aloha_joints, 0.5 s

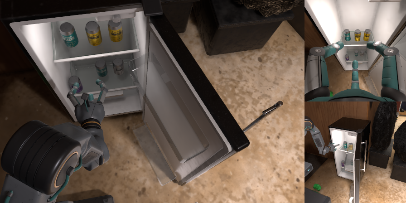R joints -53 43 130 119 76 -76, 286 533 946, 0 94 -34, 86 -17 -48, 65, tips 0 -41 146, 35 20 146, -35 20 147. Torso joints 512. Camera 385 116 1837, 11 35 -93, 98 -18 5
[-0.917, 0.752, 2.265, 2.081, 1.334, -1.329, 0.46, 0.000, -0.041, 0.146, 0.035, 0.020, 0.146, -0.035, 0.020, 0.147, 0.512]

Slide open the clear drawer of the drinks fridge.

[-0.972, 1.007, 2.120, 2.112, 1.479, -1.389, 0.46, 0.000, -0.041, 0.146, 0.036, 0.021, 0.147, -0.035, 0.020, 0.147, 0.512]
